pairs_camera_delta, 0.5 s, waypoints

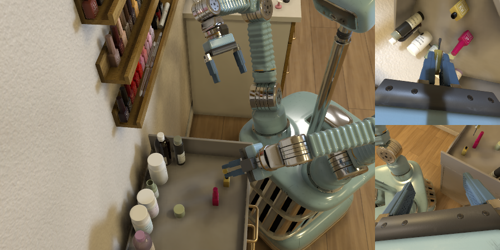R 138 -166 1251, 35 93 8, -86 35 -37, 94. L 121 131 1120, -68 30 67, 30 95 -12, 14. Camera 1101, -7 -63 -78

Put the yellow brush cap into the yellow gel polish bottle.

R: position x=+0 y=+0 z=+0 rotation rx=+0.0 ry=-0.1 rz=+0.1 | L: position x=+9 y=-11 z=+35 rotation rx=-27.3 ry=+10.3 rz=+29.1 grip=-14
